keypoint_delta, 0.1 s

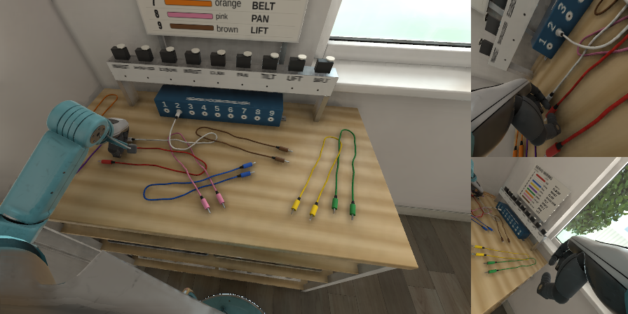R 403 197 111, -11 95 29, -24 -31 92, 10, tips 18 29 107, 18 64 108, 6 43 74. L -331 447 373, -27 96 -1, 5 0 -100, 3, tips 18 -33 105, 18 -60 107, 6 -43 73. Base. Camera 451, 0 79 61, 100 0 0

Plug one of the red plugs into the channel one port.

R500500500t500500500i500500500m500501500 L501502494502500491498500500t500502502i500499502m500500502 B500500500
